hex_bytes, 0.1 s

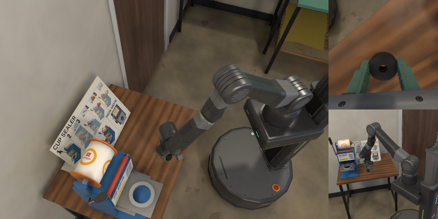R 27 1226 513, 0 100 -4, -80 -3 -60, 40. Base. Camera 1296, 1 84 54, 100 -1 0

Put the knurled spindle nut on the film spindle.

7AD8BA70171E8DE84BFF4800800800
